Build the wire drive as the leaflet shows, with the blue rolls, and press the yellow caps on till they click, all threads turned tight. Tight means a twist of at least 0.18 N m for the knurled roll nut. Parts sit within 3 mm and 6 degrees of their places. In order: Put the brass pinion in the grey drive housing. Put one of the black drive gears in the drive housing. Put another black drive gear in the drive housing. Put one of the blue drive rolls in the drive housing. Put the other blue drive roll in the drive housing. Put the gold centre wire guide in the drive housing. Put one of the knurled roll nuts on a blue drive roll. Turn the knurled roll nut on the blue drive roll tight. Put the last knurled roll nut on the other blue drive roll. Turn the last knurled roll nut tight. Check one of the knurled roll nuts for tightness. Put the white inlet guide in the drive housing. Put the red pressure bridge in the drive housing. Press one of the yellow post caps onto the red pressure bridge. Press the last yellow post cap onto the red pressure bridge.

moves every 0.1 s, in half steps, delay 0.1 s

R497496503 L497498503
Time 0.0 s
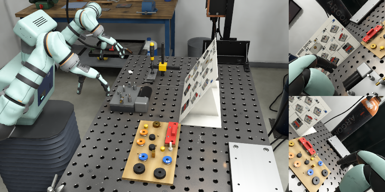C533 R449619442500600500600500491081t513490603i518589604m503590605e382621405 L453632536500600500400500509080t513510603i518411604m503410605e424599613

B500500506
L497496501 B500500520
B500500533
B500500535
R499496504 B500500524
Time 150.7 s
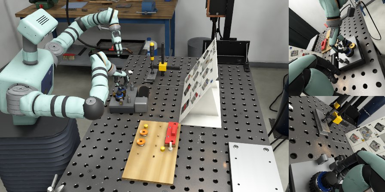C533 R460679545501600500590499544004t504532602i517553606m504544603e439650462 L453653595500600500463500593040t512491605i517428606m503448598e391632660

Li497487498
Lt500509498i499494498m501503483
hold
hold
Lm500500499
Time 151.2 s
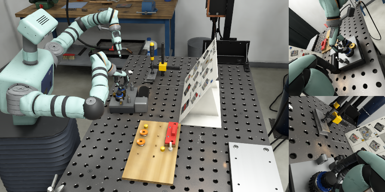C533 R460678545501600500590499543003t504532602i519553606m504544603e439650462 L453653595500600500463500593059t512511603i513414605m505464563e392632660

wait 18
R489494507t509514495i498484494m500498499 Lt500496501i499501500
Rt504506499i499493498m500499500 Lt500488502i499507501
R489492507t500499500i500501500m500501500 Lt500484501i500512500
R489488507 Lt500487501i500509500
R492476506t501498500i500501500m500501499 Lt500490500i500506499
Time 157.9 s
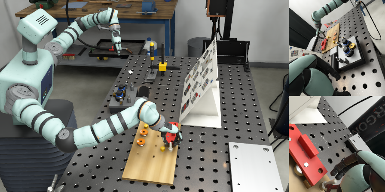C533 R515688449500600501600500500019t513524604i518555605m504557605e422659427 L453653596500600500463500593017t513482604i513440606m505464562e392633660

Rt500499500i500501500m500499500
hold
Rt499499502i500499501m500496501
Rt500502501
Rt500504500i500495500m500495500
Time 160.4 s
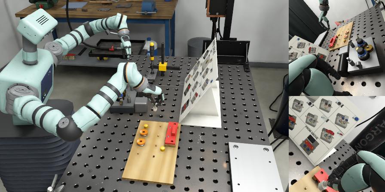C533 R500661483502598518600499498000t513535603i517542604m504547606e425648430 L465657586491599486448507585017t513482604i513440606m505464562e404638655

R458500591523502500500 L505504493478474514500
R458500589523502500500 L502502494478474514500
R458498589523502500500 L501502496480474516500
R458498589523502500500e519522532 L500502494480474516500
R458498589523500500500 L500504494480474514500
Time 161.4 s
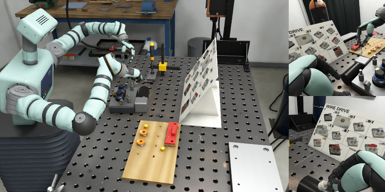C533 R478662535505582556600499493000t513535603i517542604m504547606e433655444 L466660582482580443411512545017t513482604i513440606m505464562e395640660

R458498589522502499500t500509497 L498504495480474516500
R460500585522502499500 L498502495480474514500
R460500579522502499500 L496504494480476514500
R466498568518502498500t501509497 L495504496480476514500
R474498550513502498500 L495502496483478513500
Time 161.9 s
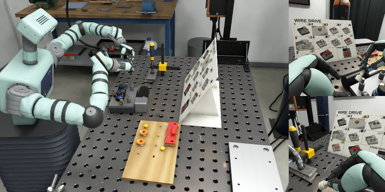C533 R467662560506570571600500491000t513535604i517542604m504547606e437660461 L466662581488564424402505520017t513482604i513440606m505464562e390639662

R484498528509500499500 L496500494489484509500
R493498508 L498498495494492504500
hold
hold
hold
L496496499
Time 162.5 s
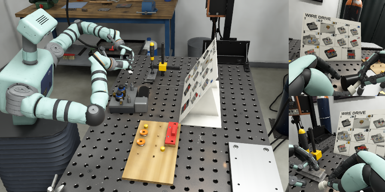C533 R465662566507566575600500491000t513535604i517543604m504547606e438662467 L466662580492558419400500509017t513482604i513440606m505464562e387637663

hold
R498496495
hold
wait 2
L497500490505494504500
L495504483509488510500
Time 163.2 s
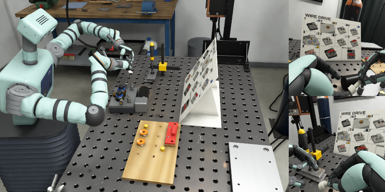C533 R465662565507566575600500491000t513535604i517543604m504547606e438662466 L466662580492558419400500510017t513482604i513440606m505464562e387637663

L495504479509486511500
L495506479509488510500
L494508481506492506500
L496508482503496503500
Rt502509496 L496508482
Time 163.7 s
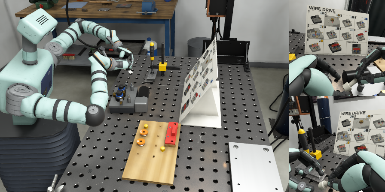C533 R465662565507566575600500491000t513535604i517543604m504547606e438662466 L466665576495563422400491499017t513482604i513440606m505464562e391635661

L497508484
L498504489
Rt500509497
hold
hold
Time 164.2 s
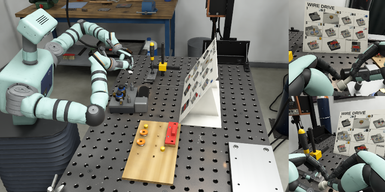C533 R465662565507566575600500491000t513535603i517543604m504547606e438662466 L465667573495563423400490498017t513482604i513440606m505464562e393637660

Rt501509497 Lt500495500i500506500
hold
Li500506500
Lt500496500i501506500m500500501
Li501506500
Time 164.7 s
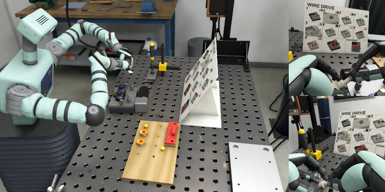C533 R465662565507566575600500491000t513535604i517543604m504547606e438662466 L465667573495563423400490498010t513478604i513445606m505464562e393637660

Lt500497500i501507500
Lt500496500i500502499
Lt500498499i500505498m500500499
Lt500493498i501508497m500500498
Lt500493498i501509497m500500497
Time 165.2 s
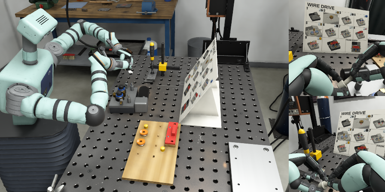C533 R465662565507566574600500491000t513535604i517542604m504547606e438662466 L465667573495563423400490498006t513475605i513450606m505464563e393637660

Lt500492498m500500497
Lm500500497
Lm500500497
hold
Lm500500497
hold
Rt502509496m500494497
Lm500500498
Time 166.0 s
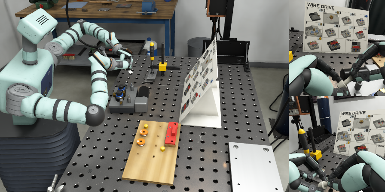C533 R465662565507566575600500491000t513535604i517542604m504547606e438662466 L465667573495563423400490498005t513475604i513451605m506463556e393637660

Rt501509497 L497498497
hold
Lm500499499
hold
Rt501507497m501496498
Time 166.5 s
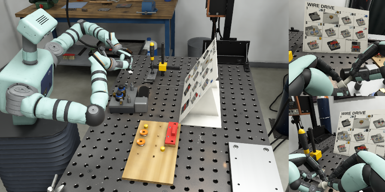C533 R465662565507566575600500491000t513535604i517542604m503547606e438662466 L465667573495563423400490498005t513475604i513451605m506463554e393637660

R497496497t500502499i500499499m500498499
Rt500499500i500501500m500501500
Rt500499500i500502500m500501500
Rt500498500i500502500m500502500
Rt500498500i500503500m500502499
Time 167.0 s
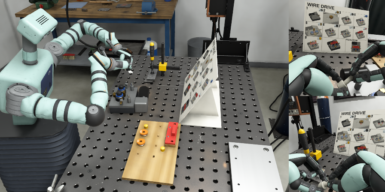C533 R465662565507566575600500491000t513533604i517544604m503549607e438662466 L465667572495563423400490498005t513475604i513451605m506462553e393637660

Rt500494500i500507501m500505499
Rt500489500i500513501m500509499
Rm501508500
Rm501504500
Rt500497501
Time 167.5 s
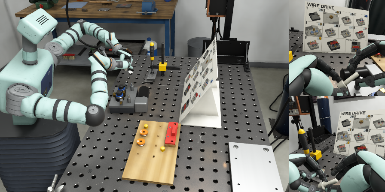C533 R465662565507566575600500491021t513523604i518556605m503558606e438662466 L465667573495563423400490498005t513475604i513451605m506462553e393637660

hold
Rt500499500
R497496497
R498494493
R497484484
R495476471498498499500
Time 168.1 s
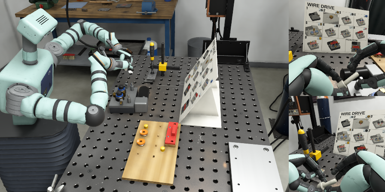C533 R465661564507566574600500491025t512521604i518558605m504558606e438662466 L465667573495563423400490498005t513475604i513451605m506462553e393637660

R500476458490492499500
R505480449482486496500 L497496497503500499500
R509490450477482494500 L499502497514502496500
R511496455473478493500 L499508496525506496500
R513498456471478492500 L499512496532508494500
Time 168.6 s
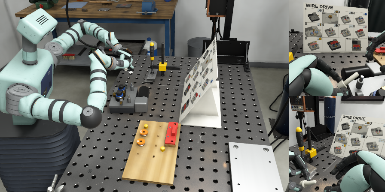C533 R466657552502576564600495503025t512521604i518558605m504558606e437657456 L465668573495569428400492499005t513475604i513451605m506462553e394637660

R511498455471478492500 L499514497536508494500
R511500457472478495500 L497514497536506494500
R511500457472478495500 L498514495536506494500
R511500455473478493500e495492483 L498516495536508494500
R511500455471478492500e496494488 L498518495534508493500
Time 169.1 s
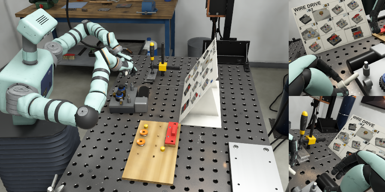C533 R470659540496591541596493526025t512521604i518558605m504558606e435651449 L466674573496589455400497504005t513475604i513451605m506462553e401636656

R511500457471478492500 L498522493532508494500
R510500459473480493500 L498524493527506495500
R509500456473480493500 L498522495518504498500
R509500456473478493500 L498518495
R510500459473478493500 L498510495503500499500
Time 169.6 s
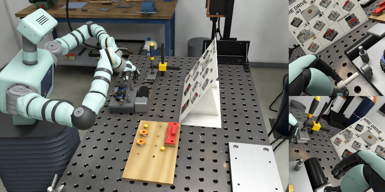C533 R474660527497599515588495547025t512521604i518558605m504558606e433648445 L466681572497597477400500510005t513475604i513451605m506462553e408637652

R508500465475482493500 L497504497
R503500478484490497500
hold
R499496497498500499500 L498498499
hold
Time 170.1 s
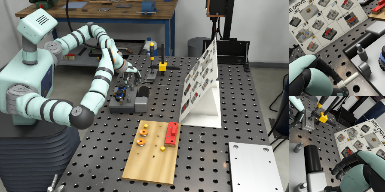C533 R475661521500600500582500557025t512521604i518558605m504558606e433646443 L466682572498597477400500510005t513475604i513451605m506462553e409638651

hold
L499498496496502501500
L501498490491504501500
L500498489494502500500
L498498489496500501500
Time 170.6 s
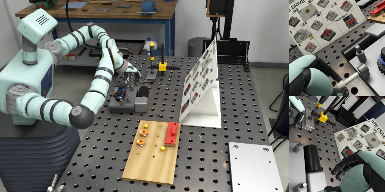C533 R476661520500600500582500557025t512521604i518558605m504558606e433646443 L466683571497596473401500511005t513475604i513451605m506462553e409639651

L498498487e508496494
L498496489e509494493
L498496489e508500494
L497496490e508506494
L496496494
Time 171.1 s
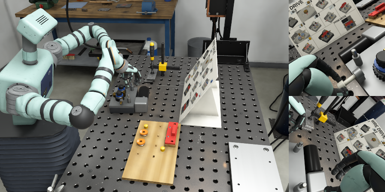C533 R476660520500600500582500557025t512521604i518558605m504558606e433646443 L466683568497596472401500511005t513475604i513451605m506462553e411639650

L497498497
hold
Lt502492498i501507498m500500499
L497496497
L496496488
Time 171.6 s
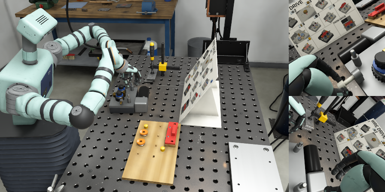C533 R476661521500600500582500557025t512521604i518558605m504558606e433646443 L466683567497596472401500511005t513475604i513451605m506462553e411639650

L495496477
L497496472
L497496473
L497498484
L496498494
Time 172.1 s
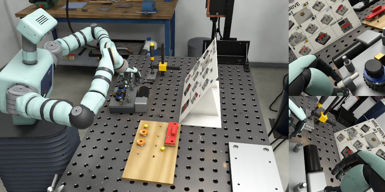C533 R476661520500600500582500557025t512521604i518558605m504558606e433646443 L465683561497596472401500511005t513475604i513451605m506462552e415640646

hold
hold
R517502474500512500500 Lt502494498i501506498
R538506452500524500500 L499496497t500498500i500502500
R549508439500530500500 Lt500501500i500499500
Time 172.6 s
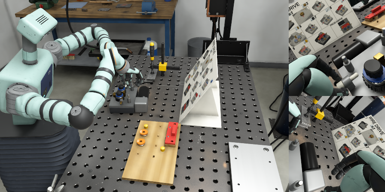C533 R479661517500600499586500551025t512521604i518558605m504558606e432646442 L465683561497596472401500511005t512475604i513451606m506462552e416640646

R556510431500534500500 L498492499t500501500i500499500
R559510427501536498500 L497482503t501502500i500498500
R558510429501536498500 L497468508501502498500t501502500i500498500
R558510429499536497500e501512498 L497454516501506498500t500505500i499493500m500500502
R558510429498536499500 L494450523503512499500t500505500i500491500
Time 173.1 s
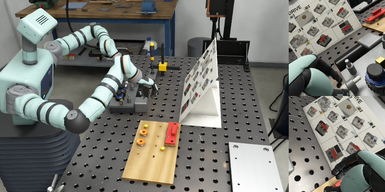C533 R495665498499600500598500521025t512521604i518558605m504558606e430646437 L465678562497596472401500513010t513478604i513448606m506462552e415638647

R558510429498536499500 L492456529506522496500t500503500m500500504
R558510431499536497500 L488464534506530494500m500502507
R555516434499532497500 L484472535506532496500m500501507
R551524437499528497500 L484476533508532496500
R544536447499520497500 L485476531508534494500
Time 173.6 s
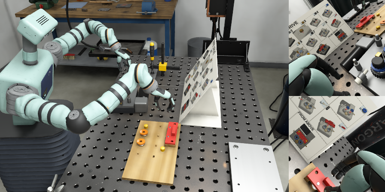C533 R512669479499600500599501489025t512521604i518558605m504558606e431647439 L463668571495598478407503536017t512482604i513439606m506464561e406633653

R533546459499512497500 L485476531506534494500
R523544470 L484476533508534494500
R515536480 L484476533508534494500m499500501
R506520489 L484476533508534496500
L484476533508534496500
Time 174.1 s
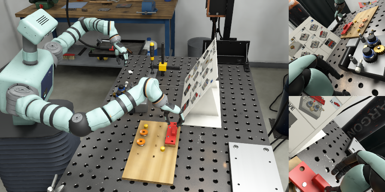C533 R520681470500600500598500481025t512521604i518558605m504558606e431652441 L459662581495599487424505564017t512482604i513439606m505464562e397632657

R497498501 L484476533506532494500
L484478533508532494500
L484478533508534494500
L484476533508534496500
L485476531508532496500
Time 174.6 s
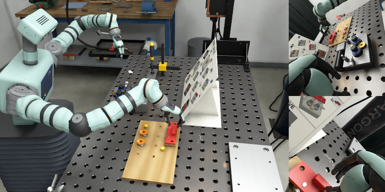C533 R520681470500600500598500481025t512521604i518558605m504558606e431653441 L455657590498600495448503585017t512482604i513439606m505464562e392631660

L484478526506530496500
L490486516505518498500
L496494505
hold
hold
hold
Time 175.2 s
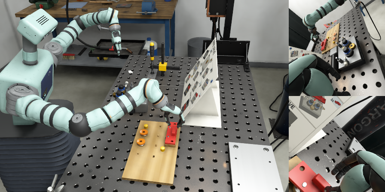C533 R520681470500600500598500481025t512521604i518558605m504558606e431653441 L453653595500600500464500593017t512482604i513439606m505464562e391630660

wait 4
R498512499502502501500
R499528497
R497534497
R497528497
R496516499
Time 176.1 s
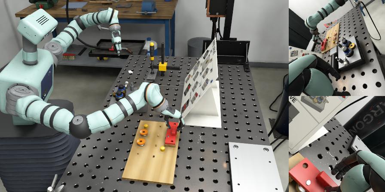C533 R520687470500600500598500480025t512521604i518558605m504558606e431655440 L453653595500600500464500593017t512482604i513439606m505464562e391630660

hold
hold
hold
Rt500504500i500496500m500494499
hold
Rt500504500i500495500m500495500
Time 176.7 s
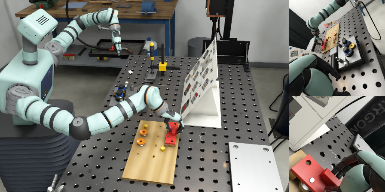C533 R520689470500600500598500480023t513521604i518557605m504557605e431657440 L453653595500600500464500593017t512482604i513439606m505464562e391630660

Rt500503500i500495500m500496500
Rt500503500i500495500m500496500
Rt500503500i500497500m499500500
Rt500504500i500501500m500501500
Rt500504499i500497499m500498499
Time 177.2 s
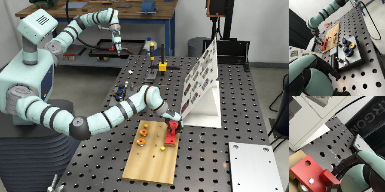C533 R520689470500600500598500480012t513526604i518551606m503552605e431657440 L453653595500600500464500593017t512482604i513439606m505464562e391630660

Rt501509497i500492497m500496498
Rt501513495i500489496m500494498
R498486499
R498466499t501513496i499490497
R491446507
R479428522i499491497 L496496501
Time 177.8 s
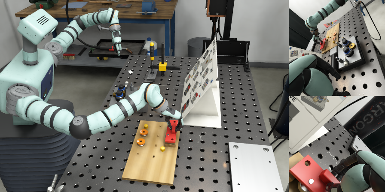C533 R520685470500600500598500480009t513527604i518549605m503550605e431655440 L453653595500600500464500593017t512482604i513439606m505464562e391630660

R470416536
R465416545
R458428555
R449448567499498502500
R444470576499496502500
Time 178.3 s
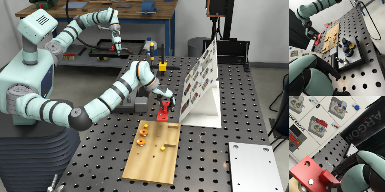C533 R511666482501600500598500480009t512527604i518549605m503550605e432647442 L453653595500600500464500593017t512482604i513439606m505464562e391630660

R440486581500496500500
R439494583502496501500
R440496581501496503500
R440496581499496502500
R438496582499494502500
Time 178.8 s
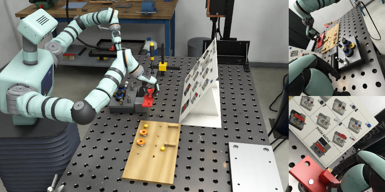C533 R495664504501600500599499484009t512527604i518549605m503550605e434643446 L453653595500600500464500593017t512482604i513439606m505464562e391630660

R438496582
R438496580502496501500
R441496579502494501500
R441498577
R449506567499498502500
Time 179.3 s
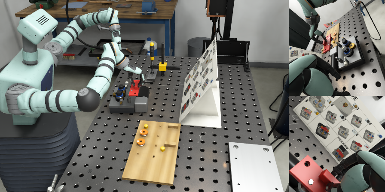C533 R479664527500600500599500488009t512527604i518549605m503550605e437637457 L453653596500600500464500593017t512482604i513439606m505464562e391630660

R462516548t502514495
R475520529502498501500
R485516514
R492510506
R492504504
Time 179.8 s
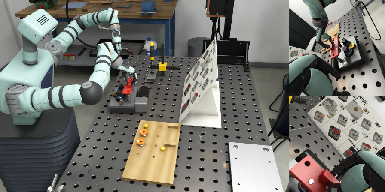C533 R472669537500600500599500490009t513527604i518549605m503550605e438636466 L453653596500600500464500593017t512482604i513439606m505464562e391630660

R495500502
hold
R497496497
hold
hold
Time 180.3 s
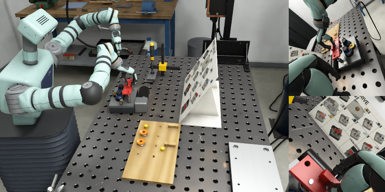C533 R471670538500600500599500490009t513527604i518549605m503550605e439636466 L453653596500600500464500593017t512482604i513439606m505464562e391630660

hold
hold
R497496497
R498496495
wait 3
R498498499
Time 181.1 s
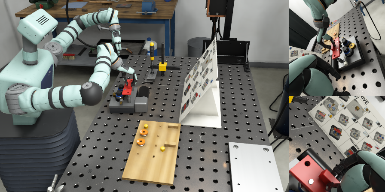C533 R471670538500600500599500490009t513527604i518549605m503550605e439636466 L453653596500600500464500593017t512482604i513439606m505464562e391630660

R501502498501502503500
R501502498
hold
hold
hold
R497498497501500503500
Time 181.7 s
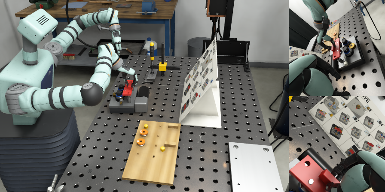C533 R472671538499600501599501489009t513527604i518549605m503550605e439637466 L453653596500600500464500593017t512482604i513439606m505464562e391630660

R499500497
R499502497
R497502497
R497500497
hold
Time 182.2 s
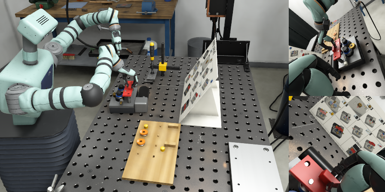C533 R472673538497600501599503489009t513527604i518549605m503550605e439638466 L453653596500600500464500593017t512482604i513439606m505464562e391630660

hold
R497508497
R496520499
R496514499500498500500
hold
